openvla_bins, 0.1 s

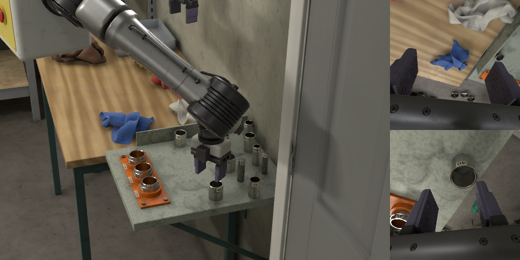R 42 111 1755, -1 86 50, 81 30 -50, 54. L -38 -377 2117, -1 87 50, 51 43 -74, 94. Camera 1057, 1 -87 -50

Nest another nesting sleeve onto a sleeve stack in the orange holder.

131 128 129 128 128 128 146 128 128 128 128 128 128 255
